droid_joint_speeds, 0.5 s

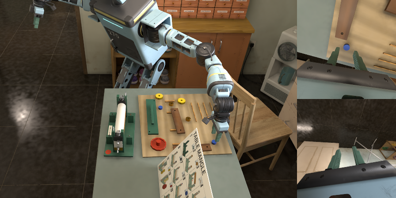R joints 123 72 -71 121 -94 106 -109, 446 -383 304, 30 -15 -94, 42 91 -1, 37. L joints 102 95 -98 51 -75 74 -86, 238 824 66, 0 0 -100, -62 -78 0, 43. Torso joints 421. Base. Camera 1205 1200 1128, -58 -49 -65, -67 74 4

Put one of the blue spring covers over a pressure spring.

[0.00, 0.00, 0.00, 0.00, 0.00, 0.00, 0.00, 0.67, -0.05, -0.04, -0.08, -0.06, 0.11, -0.08, -0.05, 0.61, 0.000, 0.000, 0.000, 0.000]
